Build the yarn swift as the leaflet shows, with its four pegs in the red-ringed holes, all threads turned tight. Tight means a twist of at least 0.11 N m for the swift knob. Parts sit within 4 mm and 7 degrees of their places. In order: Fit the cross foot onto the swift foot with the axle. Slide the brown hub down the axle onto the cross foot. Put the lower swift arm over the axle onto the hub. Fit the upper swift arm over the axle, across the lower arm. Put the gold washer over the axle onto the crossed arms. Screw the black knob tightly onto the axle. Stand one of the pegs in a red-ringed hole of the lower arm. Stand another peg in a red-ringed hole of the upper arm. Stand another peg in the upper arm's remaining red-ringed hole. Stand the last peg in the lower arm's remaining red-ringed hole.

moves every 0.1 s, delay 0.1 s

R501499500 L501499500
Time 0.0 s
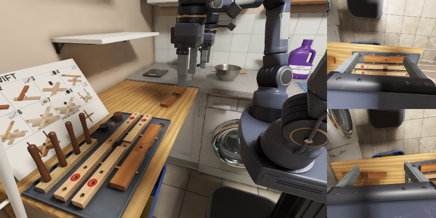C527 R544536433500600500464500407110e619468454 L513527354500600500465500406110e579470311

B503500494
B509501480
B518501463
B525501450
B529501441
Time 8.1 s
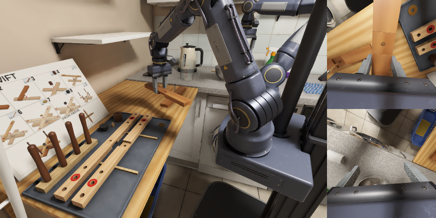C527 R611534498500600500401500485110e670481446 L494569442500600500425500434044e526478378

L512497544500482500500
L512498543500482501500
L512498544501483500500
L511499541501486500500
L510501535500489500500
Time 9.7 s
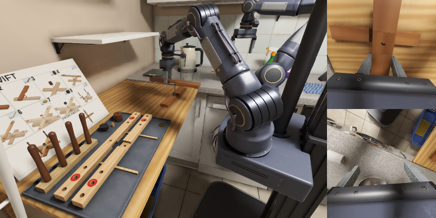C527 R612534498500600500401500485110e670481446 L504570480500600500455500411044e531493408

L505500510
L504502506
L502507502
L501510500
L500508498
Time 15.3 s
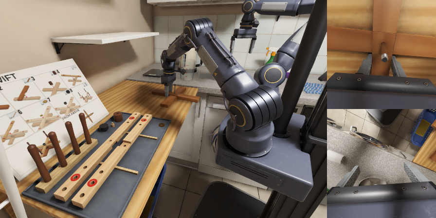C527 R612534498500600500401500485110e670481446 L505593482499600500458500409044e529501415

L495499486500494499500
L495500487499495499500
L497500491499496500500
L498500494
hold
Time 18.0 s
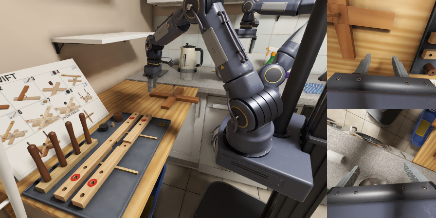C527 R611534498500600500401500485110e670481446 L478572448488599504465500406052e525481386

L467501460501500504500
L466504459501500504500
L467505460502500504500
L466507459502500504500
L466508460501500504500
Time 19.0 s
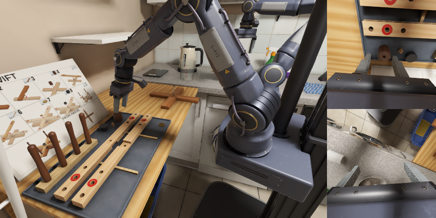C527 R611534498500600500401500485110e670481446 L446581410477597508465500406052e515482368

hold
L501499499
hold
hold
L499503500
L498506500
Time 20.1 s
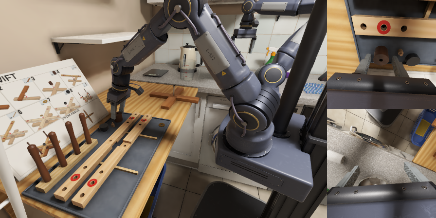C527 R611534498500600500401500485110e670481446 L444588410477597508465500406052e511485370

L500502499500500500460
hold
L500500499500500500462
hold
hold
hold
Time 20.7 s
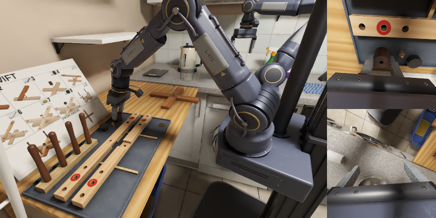C527 R611534498500600500401500485110e670481446 L444589410477597509465500406036e510486370

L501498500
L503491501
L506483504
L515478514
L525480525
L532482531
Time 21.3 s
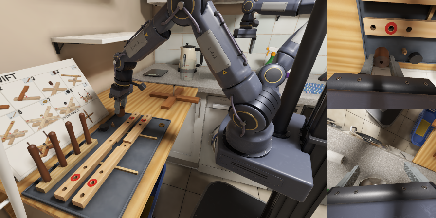C527 R611534498500600500401500485110e670481446 L450581417477597509465500406037e516482371

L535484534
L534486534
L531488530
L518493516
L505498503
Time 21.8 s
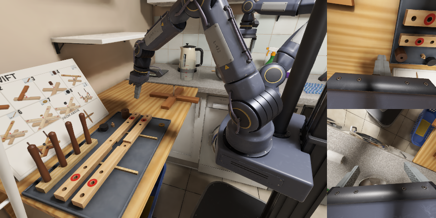C527 R612534498500600500401500485110e670481446 L465574433477597508465500406000e524478377

hold
L500499498
L496496494
L491496488
L484501480
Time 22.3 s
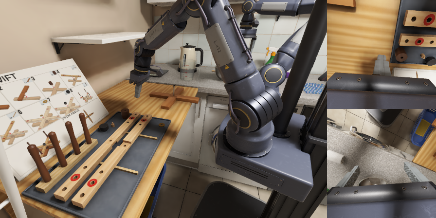C527 R612534498500600500401500485110e670481446 L463573430477597509465500406000e524478375

L480507475500500500540
L479511474500500500540
L482514476500500500540
L488513483500500500540
L493510490500500501540
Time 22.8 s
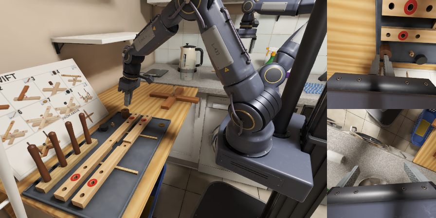C527 R611534498500600500401500485110e670481446 L453580418477597509465500406031e518481371

L497506496500500501529
hold
hold
hold
L500502499
L499506499
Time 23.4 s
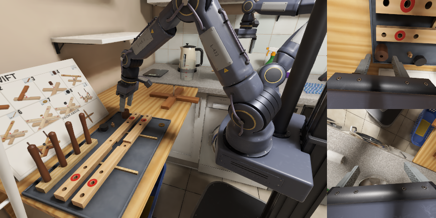C527 R611534498500600500401500485110e670481446 L452582418477597508465500406053e517481372

L497511500
L496514501
L497512500
L499509500500500500460
L500505500500500500460
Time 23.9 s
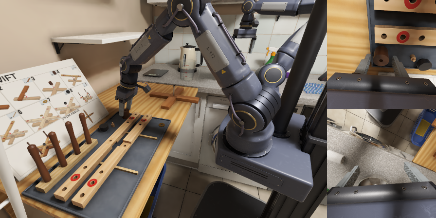C527 R611534498500600500401500485110e670481446 L451588418477597508465500406053e514484375

L500502500500500500460
hold
L500500499500500500460
L501499499500500500463
hold
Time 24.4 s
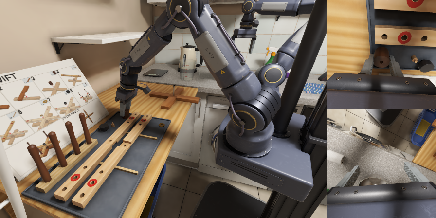C527 R611534498500600500401500485110e670481446 L451589418477597508465500406036e514485375

hold
L500498499
L501489499
L503477502
L511468510
L521464519
L528468527
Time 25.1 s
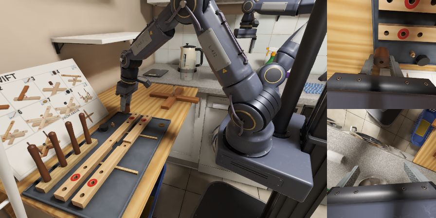C527 R611534498500600500401500485110e670481446 L455577423477597508465500406036e520480373

L533474533
L535482535
L537485537
L538488537
L538491536
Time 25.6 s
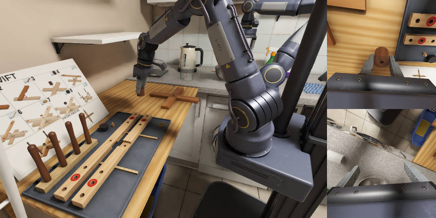C527 R611534498500600500401500485110e670481446 L472567441477597508465499406036e529477380

L538493537
L537495536
L538496537
L538498537
L536501535
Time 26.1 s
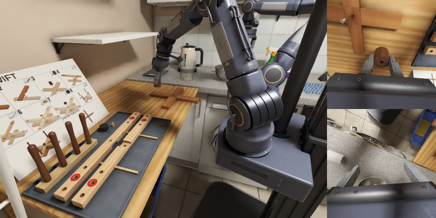C527 R611534498500600500401500485110e670481446 L492564462477597508465499406036e537479392

L534503533
L526504524
L518505516
L508504507
hold
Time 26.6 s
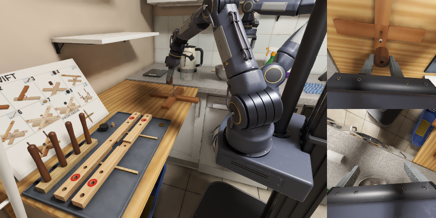C527 R612534498500600500401500485110e670481446 L506566476477597508465499406036e543483402

hold
hold
L506499496
L511499493
L513500492
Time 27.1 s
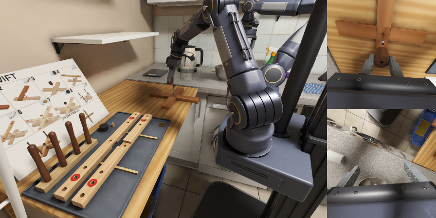C527 R611534498500600500401500485110e670481446 L508567475477597508465500406036e544482400

L511501493
L506501496
L502501498
hold
hold
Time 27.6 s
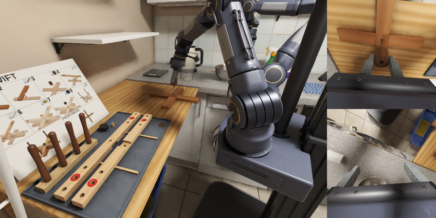C527 R611534498500600500401500485110e670481446 L511568474477597508465499406036e545481400

hold
L500501498
L500504498
L500507498
L500509499
hold
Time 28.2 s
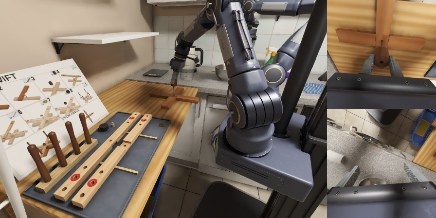C527 R612534498500600500401500485110e670481446 L512570474477597508465499406036e545481401

L500501500
L500500498
L499500497
L500499497
L501499498
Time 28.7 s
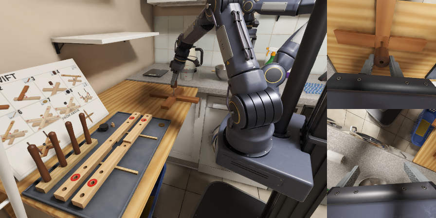C527 R612534498500600500401500485110e670481446 L511571474477597508465500406036e545481401

L501500499
L500501499
hold
L500500499
hold
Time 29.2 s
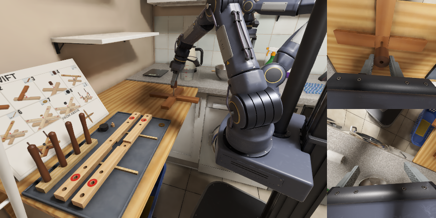C527 R612534498500600500401500485110e670481446 L511572474477597508465499406036e545482401

hold
L500506499
L500514499
L500521498
L500523498
L500521498
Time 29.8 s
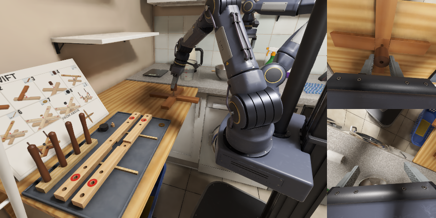C527 R612534498500600500401500485110e670481446 L511580474477597508465499406036e544484404

L500516499501500500511
L500510499
hold
hold
hold
